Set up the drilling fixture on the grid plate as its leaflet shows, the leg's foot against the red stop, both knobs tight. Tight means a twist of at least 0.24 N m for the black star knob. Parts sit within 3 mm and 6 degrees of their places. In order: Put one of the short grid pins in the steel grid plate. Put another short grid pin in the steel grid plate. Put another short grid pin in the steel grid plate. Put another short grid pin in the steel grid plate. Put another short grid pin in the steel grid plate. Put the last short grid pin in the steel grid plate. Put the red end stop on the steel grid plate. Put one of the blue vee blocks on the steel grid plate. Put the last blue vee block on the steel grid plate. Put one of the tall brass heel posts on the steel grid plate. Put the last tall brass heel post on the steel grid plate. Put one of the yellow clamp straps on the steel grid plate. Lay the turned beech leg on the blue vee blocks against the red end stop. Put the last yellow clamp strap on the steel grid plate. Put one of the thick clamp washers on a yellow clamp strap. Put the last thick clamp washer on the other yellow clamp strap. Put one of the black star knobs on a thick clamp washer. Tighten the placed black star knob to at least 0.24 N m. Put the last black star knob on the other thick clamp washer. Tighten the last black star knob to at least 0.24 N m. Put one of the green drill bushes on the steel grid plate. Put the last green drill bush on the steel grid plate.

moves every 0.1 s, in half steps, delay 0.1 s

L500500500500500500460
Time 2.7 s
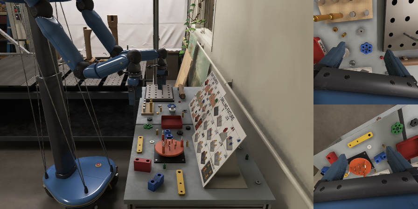C526 R467642564500600500529500596094e395608588 L505666680500600500529500596094e427608697

L489508502500496500460
L474518505500490500460
L451540508500480500500
L428566511500470500460
L426570511500468500460
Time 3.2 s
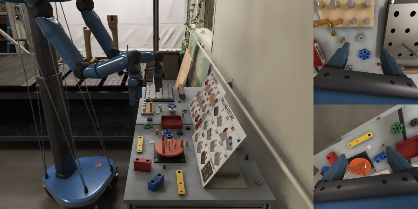C526 R468643564500600500529500596094e395607588 L495676681500600500514500599060e417614699

L439554509500474500470
L464536506500484500500
L487522501
L498510500
R500500500
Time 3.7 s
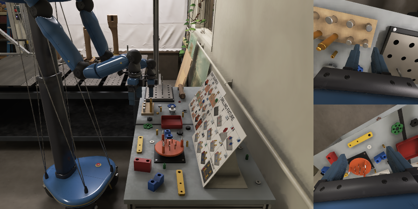C526 R467642564500600500529500596094e395607588 L486685683500600500501500600030e409617700

hold
hold
hold
hold
hold
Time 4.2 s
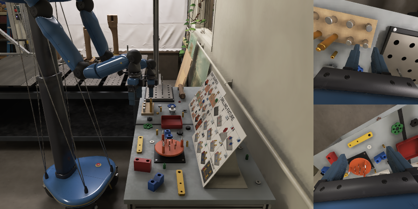C526 R467642564500600500529500596094e395608588 L486685683500600500501500600030e409617700

hold
L500518500
L500536498
L500544498
L500542500
L500530502
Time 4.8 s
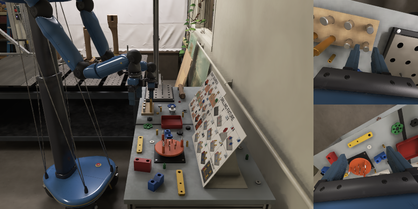C526 R467642564500600500529500596094e395608588 L486693682499600500501500600030e411617700

L500516500498500498500
hold
L498500500500500500500
hold
L500500500500500500470
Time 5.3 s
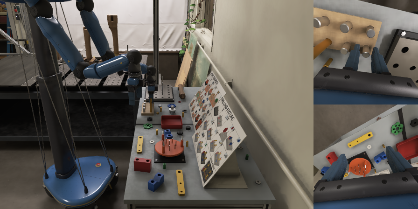C526 R467642564500600500529500596094e395608588 L486696682500600500501500600030e411616700

hold
hold
hold
hold
hold
hold
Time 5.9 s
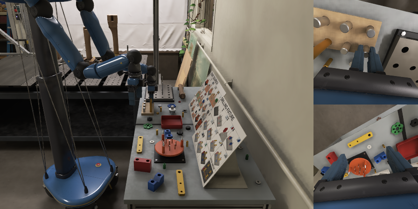C526 R467643564500600500529500596094e395608588 L486696682500600500501500600015e411616700

hold
L500472500
L500444500
L498436502
L498440508
L504452540
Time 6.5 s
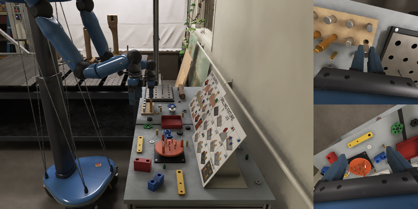C526 R467643564500600500529500596094e395608588 L486683683501600500501500600015e408618701

L508466577
L512478605
L513484618
L514490622
L514492622
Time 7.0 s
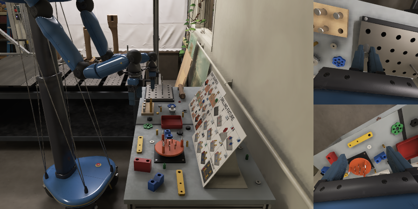C526 R467642565500600500529500596094e395608588 L489677711500600499501501600015e409617709

L512496621
L512500623
L514504624
L514506624
L514508622
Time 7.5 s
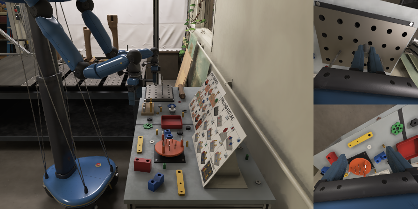C526 R467643564500600500529500596094e395608588 L493678746500600499501501600015e417613720

L514510616
L512506595
L508500567
L503502535
L502506511
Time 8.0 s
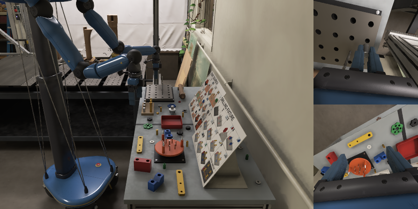C526 R467642565500600500529500596094e395608588 L495680768500600499501501600015e425606732

L500504500
L500500498
hold
hold
L500524500
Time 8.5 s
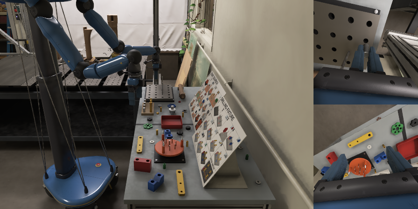C526 R467643564500600500529500596094e395608588 L495681768500600500501500600015e426606732

L500548500
L500542498
L500528500
L500522500
L500520500
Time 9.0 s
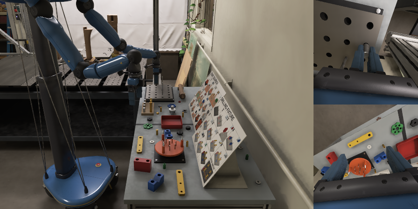C526 R467643564500600500529500596094e395608588 L495691768500600500501500600015e429602734

L500520500
L500518500
L500512500
hold
hold
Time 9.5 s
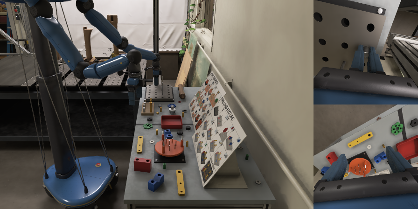C526 R467642564500600500529500596094e395608588 L495695768500600500501500600015e432600735

L500500500500500500515
hold
hold
hold
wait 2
L500496500
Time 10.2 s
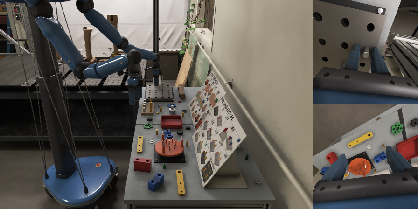C526 R467643564500600500529500596094e395608588 L495695768500600500501500600030e432600735

L500474500
L497454493
L488452463
L479460426
L473472396
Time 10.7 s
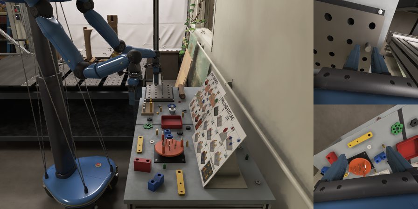C526 R467642565500600500529500596094e395608588 L494686763500600500501500600030e422609727

L471482381
L468490376
L468494374
L468498374
L468500376
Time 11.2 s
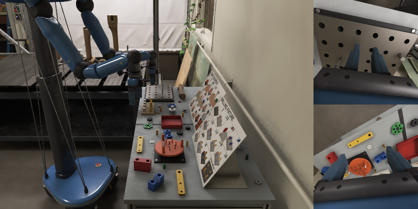C526 R467643564500600500529500596094e395608588 L486681730500600500501500600030e406618712

L468504376
L468506374
L468510374
L471512379
L476508403
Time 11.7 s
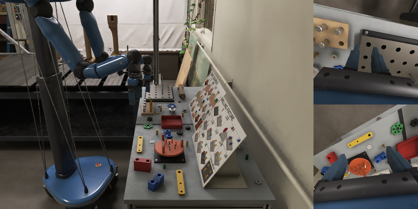C526 R467642564500600500529500596094e395608588 L478683696500600500501500600030e398620704

L482504431
L490504461
L497508487
hold
hold
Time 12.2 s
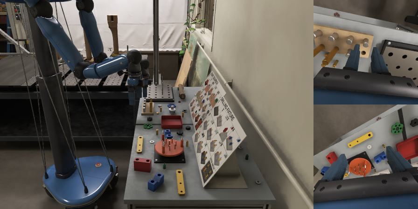C526 R467643564500600500529500596094e395608588 L475685683500600500501500600030e397621702

hold
L498518500
L498538500
L498546500
L500544500
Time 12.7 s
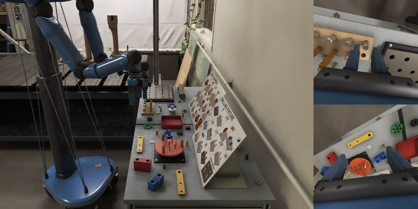C526 R467643564500600500529500596094e395608588 L475690683500600500501500600030e398620702

L500530500
L500514500
L500506500
hold
hold
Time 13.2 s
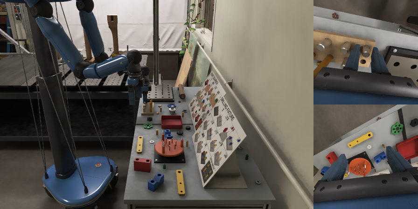C526 R467643564500600500529500596094e395608588 L475696683500600500501500600030e399620702

L498498502500500500470
hold
L500500500
hold
hold
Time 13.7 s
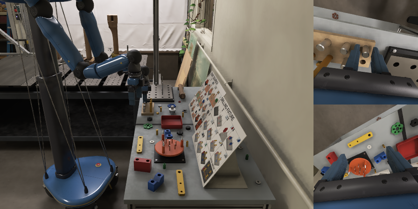C526 R467643564500600500529500596094e395608588 L475696683500600500501500600030e399620702

hold
hold
hold
hold
hold
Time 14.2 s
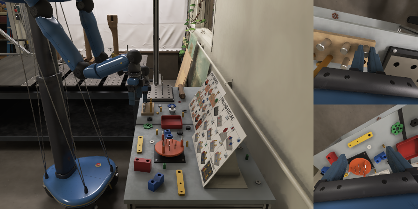C526 R467643564500600500529500596094e395608588 L475696683500600500501500600015e399620702

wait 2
L500472500
L500444500
L498436500
L498440508
L504452540
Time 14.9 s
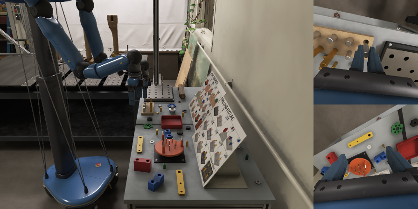C526 R467643564500600500529500596094e395608588 L474683683500600500501500600015e397621703

L508466577
L510478605
L513484618
L512490621
L512492623
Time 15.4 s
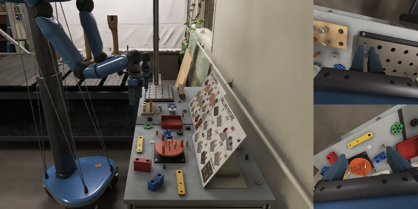C526 R467642565500600500529500596094e395608588 L477677711500600499501501600015e397621708

L512496623
L512500623
L512504623
L514506626
L514510626
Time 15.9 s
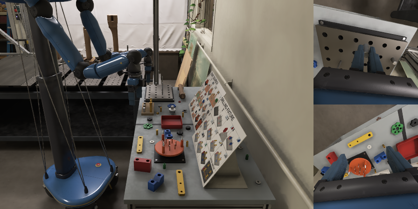C526 R467643564500600500529500596094e395608588 L480678746500600499501501600015e406618718

L513510619
L510506594
L508500567
L503502535
L500506510
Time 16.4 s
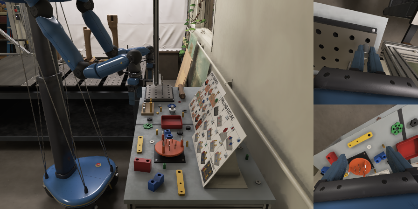C526 R467642565500600500529500596094e395608588 L482680768500600499501501600015e414613728

hold
hold
L502500500
hold
hold
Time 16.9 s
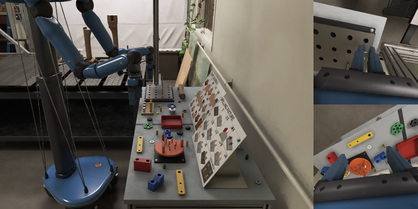C526 R467643564500600500529500596094e395608588 L483681768500600500501500600015e414613728

L500524500
L498548500
L498544500
L500528500
L500520500
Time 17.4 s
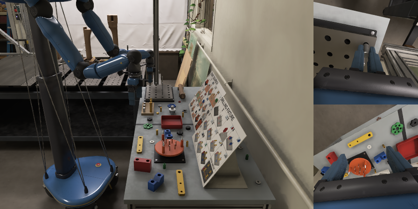C526 R467643564500600500529500596094e395608588 L483690768500600500501500600015e416612729

L500520500
L500520500
L500518500
L500510500
hold
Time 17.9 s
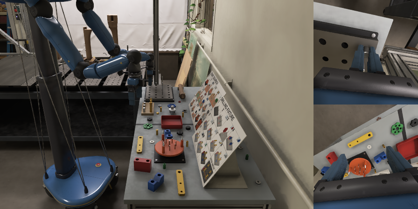C526 R467642564500600500529500596094e395608588 L483695768500600500501500600015e417611730

hold
L500500500500500500515
hold
hold
hold
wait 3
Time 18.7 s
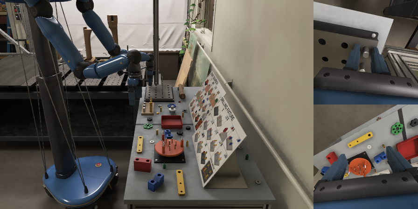C526 R467643564500600500529500596094e395608588 L483695768500600500501500600030e417611730

hold
L498486500
L498464500
L500452480500508500500
L501456447500524500500
L502468415500540500500
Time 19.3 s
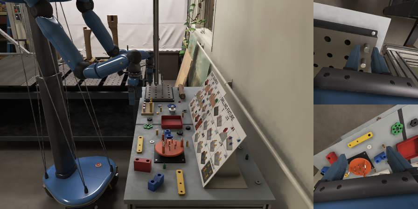C526 R467642565500600500529500596094e395608588 L483687765500600500506500600030e413614726

L503478390500550500500
L504486378500556500500
L502492376500558500500
L502494376500558500500
L504496378500558500500
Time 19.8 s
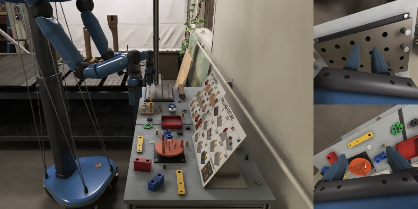C526 R467643564500600500529500596094e395608588 L484682734500600501554499584030e406618713

L504498378498558502500
L502502376498558502500
L502504376498556500500
L504506376498556500500
L504508378500556500500
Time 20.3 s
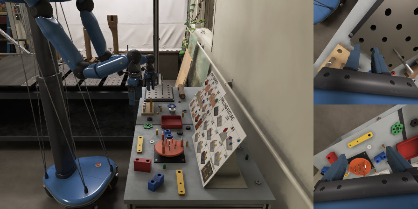C526 R467643564500600500529500596094e395608588 L485682700500600500590500544030e406618704

L504510380500556500500
L505508395498550500500
L503502421498538500500
L502502451498522500500
L500506482
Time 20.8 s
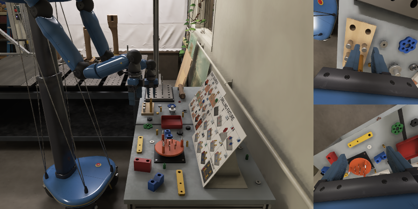C526 R467643564500600500529500596094e395608588 L486684672500600501600500501030e410616697

L499506496
L500504500500500500500
hold
hold
hold
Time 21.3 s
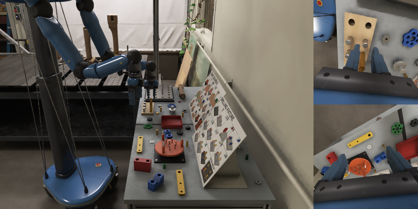C526 R467642565500600500529500596094e395608588 L486685671500600500600500499030e411616696

L498518502
L498536502
L500544500
L500542500
L500530500
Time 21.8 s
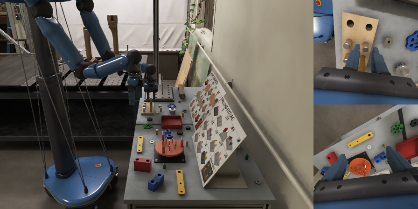C526 R467642564500600500529500596094e395608588 L486693671500600500600500499030e413615696

L500514500
L500504500
hold
hold
L500500500500500500470
hold
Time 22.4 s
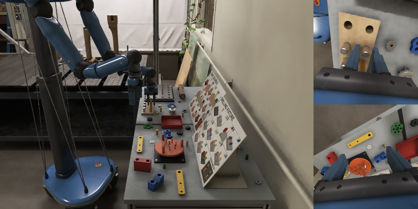C526 R467642564500600500529500596094e395608588 L486696671500600500600500499030e413615696

hold
hold
hold
hold
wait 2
L498472500
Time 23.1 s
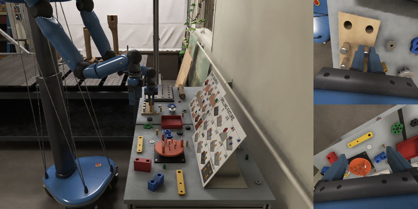C526 R467643564500600500529500596094e395608588 L486696671500600500600500499015e413615696

L498444500
L500436500
L500440508
L504452540500490502500
L509466574500480500500
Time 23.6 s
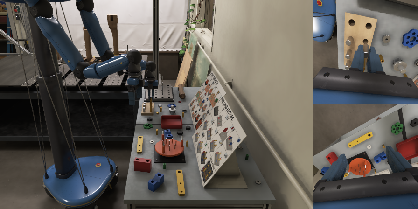C526 R467643564500600500529500596094e395608588 L486682673500600500600500500015e410617698

L513478601500472500500
L513484618500468500500
L512490621500468500500
L514492622502468500500
L514496622502468500500
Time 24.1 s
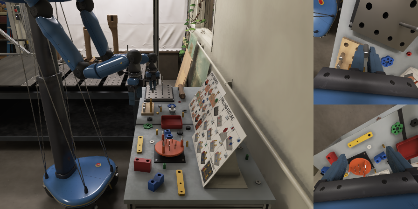C526 R467642565500600500529500596094e395608588 L489677703500600499596500528015e410617707

L514500622502468500500
L514504622500468500500
L514506622500468498500
L512510621502468500500
L514510616502468500500
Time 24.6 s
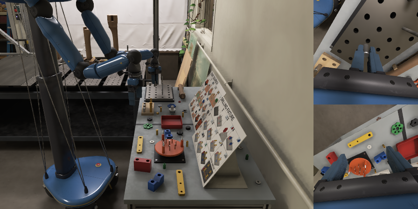C526 R467643564500600500529500596094e395608588 L493678733500600499584500554015e415615716

L513504593502474498500
L508500565502484498500
L503502533502492500500
L500506508
hold
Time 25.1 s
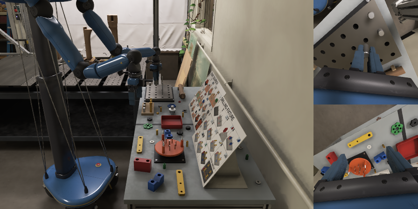C526 R467642565500600500529500596094e395608588 L495680756500600500572500570015e422610725

L500500498
hold
hold
L498526500
L498550500
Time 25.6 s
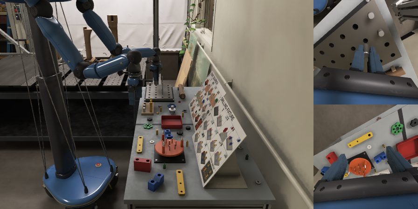C526 R467642564500600500529500596094e395608588 L495683756500600500572500569015e423609725

L500542500
L502526500
L500520500
L498520500
L498520500
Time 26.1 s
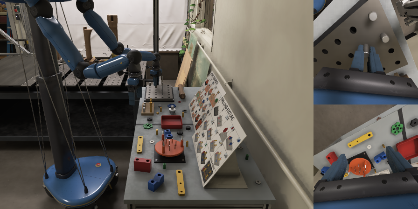C526 R467643564500600500529500596094e395608588 L495692756500600500572500569015e425608726

L500518500
L500510500
L500502500
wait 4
L500502500
hold
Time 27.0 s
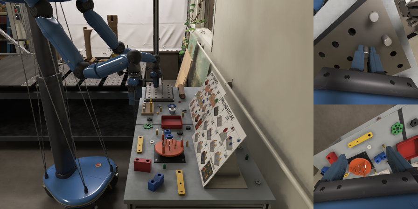C526 R467643564500600500529500596094e395608588 L495695755500600500572500569015e426607727

hold
hold
L500502500498500500515
hold
hold
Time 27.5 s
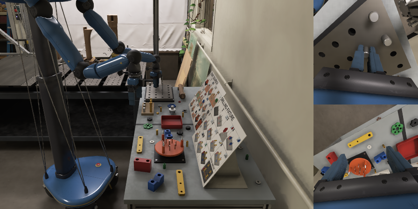C526 R467643564500600500529500596094e395608588 L495695756500600500572500569016e426606727

hold
hold
hold
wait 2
L498486500
L500462500
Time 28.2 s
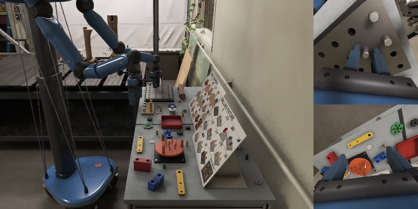C526 R467642564500600500529500596094e395608588 L495695755500600500572500569030e426607727

L496450481
L485456446500504500500
L476468413500508500500
L471478389500510500500
L469486379500512500500
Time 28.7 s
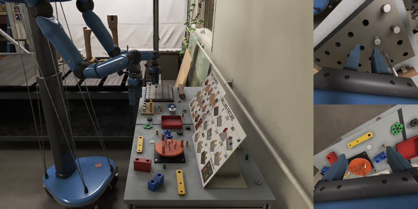C526 R467642565500600500529500596094e395608588 L492684742501600500575500567030e414615717

L470490377500512502500
L470494377500510502500
L470500377498510500500
L468504376498512500500
L468506376500512502500
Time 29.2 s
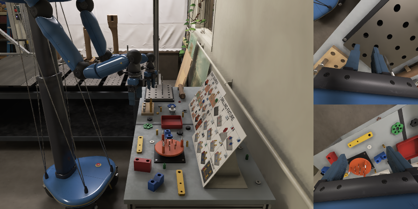C526 R467643564500600500529500596094e395608588 L483682707501600500581499559030e402619706

L470508377500512502500
L470510377498512500500
L472510392498510500500
L479506416498506500500
L487504448498504500500
